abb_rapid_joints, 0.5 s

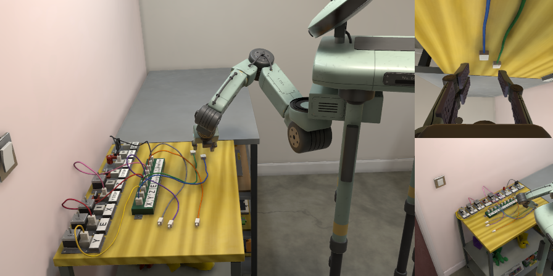R joints 55 116 -87 137 84 -109 -38, 615 -59 68, 31 -62 -72, 89 45 0, 50. Torso joints 609. Base. Camera 126 1280 754, 30 -86 -42, -95 -31 -5
MoveAbsJ [54.8,115.8,-87.1,136.5,83.7,-108.7,-37.9], vmax, fine, tool0;
g_MoveTo 50.0;
Set_torso [609.0];
Set_base [0.0,0.0,0.0];

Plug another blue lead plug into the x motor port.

MoveAbsJ [54.8,113.3,-92.7,136.9,78.5,-106.9,-37.3], vmax, fine, tool0;
g_MoveTo 26.0;
Set_base [-0.1,0.0,0.0];
